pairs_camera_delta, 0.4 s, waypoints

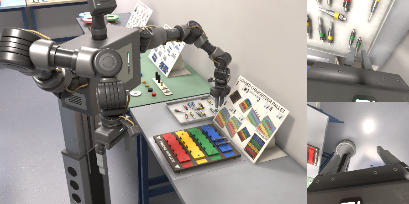R -107 163 1032, 1 87 49, -52 42 -74, 110. L 386 19 2107, 0 87 49, 92 -20 35, 19. Base. Camera 1107, -1 -87 -49

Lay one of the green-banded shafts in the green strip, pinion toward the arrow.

R: position x=-1 y=+0 z=+0 | L: position x=+1 y=+33 z=+15 rotation rx=+0.0 ry=+0.2 rz=-0.5 | base forward=+0 left=+0 turn_left=+0.0
